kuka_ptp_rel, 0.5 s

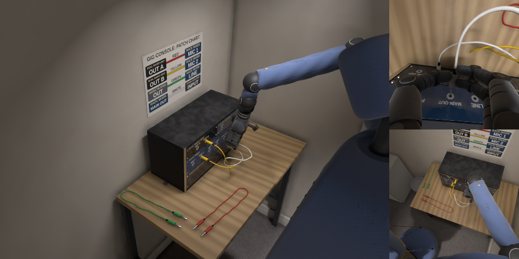R joints 103 49 -118 108 -63 -3 37, 763 -302 891, 15 6 -99, -36 93 0, 4, tips 0 -15 158, 15 12 158, -15 12 160. Torso joints 717. Base. Camera -123 597 1861, 66 -48 -58, -59 -81 1

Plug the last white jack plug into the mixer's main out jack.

PTP_REL {A1 -0.34, A2 -0.92, A3 0.34, A4 -1.53, A5 0.01, A6 0.50, A7 -0.43}
GRIP(0.0)
